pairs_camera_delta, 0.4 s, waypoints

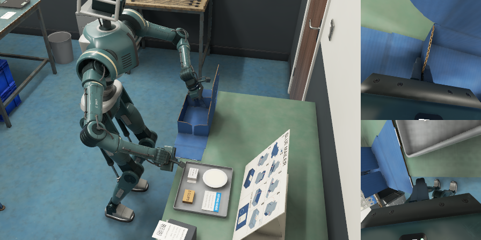R -26 195 1784, 30 20 93, -16 97 -16, 0. L 130 -83 2043, 46 74 50, -20 63 -75, 3. Base. Camera 2080, -1 -76 -65

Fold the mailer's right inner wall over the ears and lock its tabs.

R: position x=+3 y=-34 z=-23 rotation rx=+3.2 ry=+0.5 rz=-0.6 grip=+15 | L: position x=-2 y=+7 z=+8 rotation rx=-0.2 ry=+0.3 rz=-0.3 grip=-3
